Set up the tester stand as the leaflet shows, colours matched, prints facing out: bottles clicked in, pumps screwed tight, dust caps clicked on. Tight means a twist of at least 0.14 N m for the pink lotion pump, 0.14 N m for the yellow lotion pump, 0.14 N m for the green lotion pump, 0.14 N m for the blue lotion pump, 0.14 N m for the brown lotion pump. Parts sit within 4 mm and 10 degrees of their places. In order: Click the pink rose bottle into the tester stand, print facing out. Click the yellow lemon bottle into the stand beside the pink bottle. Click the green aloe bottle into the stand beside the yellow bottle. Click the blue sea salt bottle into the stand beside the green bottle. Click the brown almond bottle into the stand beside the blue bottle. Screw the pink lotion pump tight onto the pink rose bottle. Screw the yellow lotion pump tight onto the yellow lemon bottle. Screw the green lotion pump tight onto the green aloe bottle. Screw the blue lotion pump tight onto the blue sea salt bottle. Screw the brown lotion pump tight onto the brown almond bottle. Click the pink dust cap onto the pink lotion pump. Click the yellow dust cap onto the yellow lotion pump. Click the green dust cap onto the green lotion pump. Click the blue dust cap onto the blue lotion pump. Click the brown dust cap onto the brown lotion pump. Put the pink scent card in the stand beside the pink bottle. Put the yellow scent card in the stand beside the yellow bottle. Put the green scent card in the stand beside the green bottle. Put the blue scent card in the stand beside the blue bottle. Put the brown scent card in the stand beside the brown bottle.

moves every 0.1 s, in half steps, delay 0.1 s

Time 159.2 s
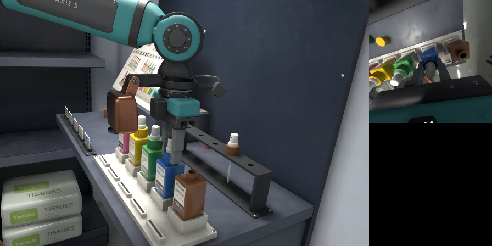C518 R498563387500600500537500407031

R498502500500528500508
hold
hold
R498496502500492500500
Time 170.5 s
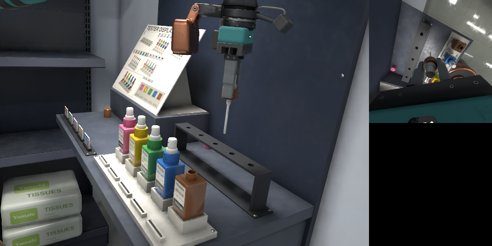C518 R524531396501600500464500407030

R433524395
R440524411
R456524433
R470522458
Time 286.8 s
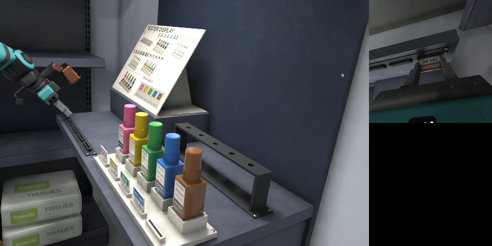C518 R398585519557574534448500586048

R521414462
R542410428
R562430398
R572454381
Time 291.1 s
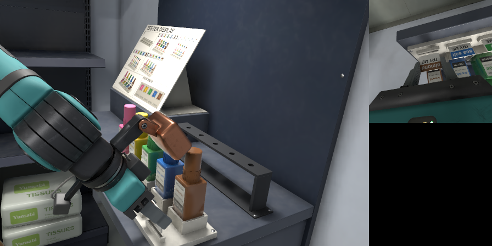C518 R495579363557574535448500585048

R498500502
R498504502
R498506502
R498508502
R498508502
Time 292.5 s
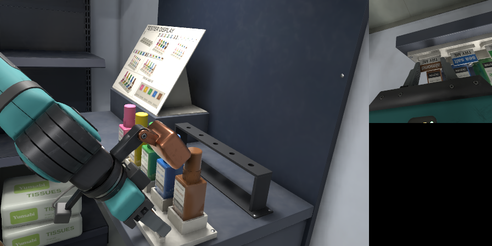C518 R495583363557574535448500585048

hold
hold
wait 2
R498472500
R496446500
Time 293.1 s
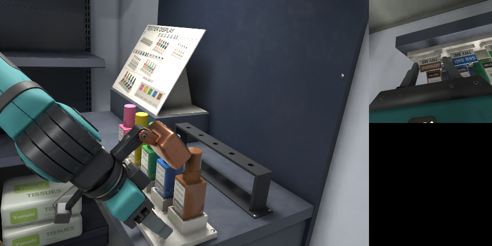C518 R495583363557574535448500585059

R490408495
R477386490
R456380476
R435388463500500500530
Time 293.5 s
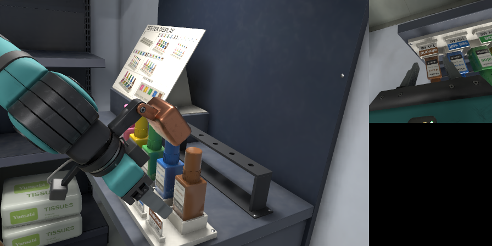C518 R494570362557574535448500585059

R424408456
R424428454
R439458465
R456482476
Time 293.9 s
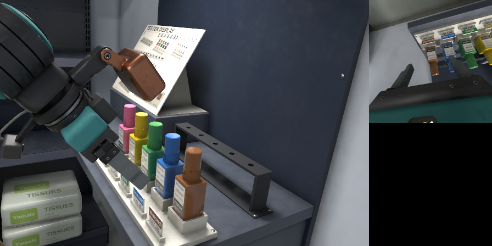C518 R482553355557574535448500586089

R475496488
hold
hold
hold
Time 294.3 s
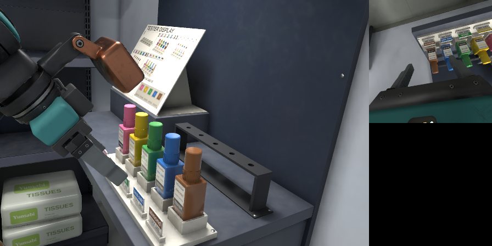C518 R476551352557574535448500585089

hold
hold
hold
hold
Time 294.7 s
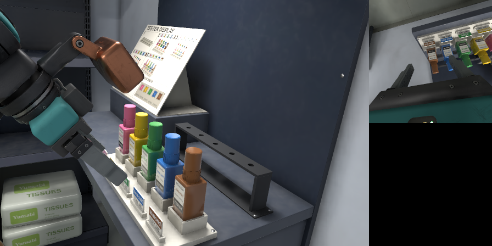C518 R476551352557574535448500585089

hold
hold
hold
hold
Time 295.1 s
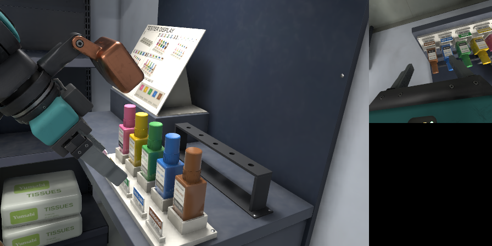C518 R476551352557574535448500585089

done
